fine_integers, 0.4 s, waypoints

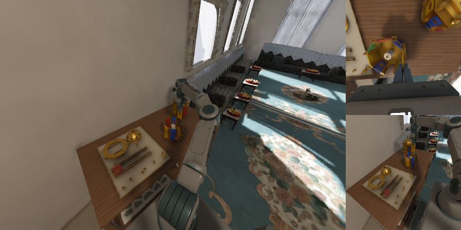R 515 -452 247, -1 0 -100, 0 -100 0, 3. Base. Camera -13 121 795, 58 -54 -61, -68 -74 1
51513,-45186,24747,-31409,-10,82,305,0,0,0

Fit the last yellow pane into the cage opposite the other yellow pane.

51450,-45165,19842,-31411,7,69,0,-2,-1,1
